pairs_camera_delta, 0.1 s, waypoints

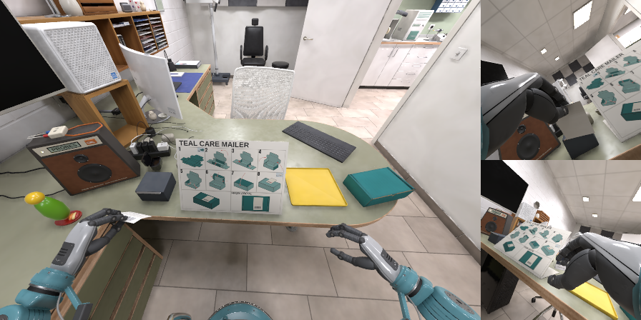R 277 247 477, -64 14 76, -19 -98 2, 34, tips 15 22 125, 21 72 126, 4 72 125. L -331 168 446, 24 -11 96, 2 99 11, 0, tips 14 -42 122, 21 -50 124, 5 -54 124. Base. Camera 1376, 0 -72 -70

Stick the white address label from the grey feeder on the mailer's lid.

R: position x=+0 y=+0 z=+1 rotation rx=+0.0 ry=-0.1 rz=+0.0 grip=+1 thumb thumb_x=+0 thumb_y=+0 thumb_z=+0 index index_x=+0 index_y=+0 index_z=+0 middle middle_x=+0 middle_y=+0 middle_z=+0 | L: position x=+1 y=+0 z=+0 rotation rx=-0.4 ry=+0.0 rz=+0.1 thumb thumb_x=+5 thumb_y=-18 thumb_z=-8 index index_x=-1 index_y=+13 index_z=-7 middle middle_x=+0 middle_y=+8 middle_z=-4 | base forward=-5 left=-42 turn_left=+1.1
